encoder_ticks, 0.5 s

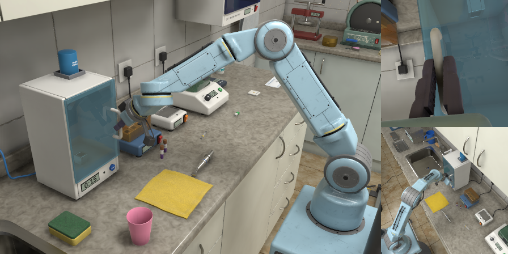R joints -5 34 30 93 -84 40 70, 676 233 195, 71 2 -71, -3 100 0, 10. Torso joints 519. Base. Camera -1 979 724, 44 -76 -47, -86 -51 3
1988,2434,2395,3105,1087,2498,2847,10,519,0,0,2048

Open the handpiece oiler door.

1954,2413,2375,3133,1069,2535,2908,6,519,0,0,2048
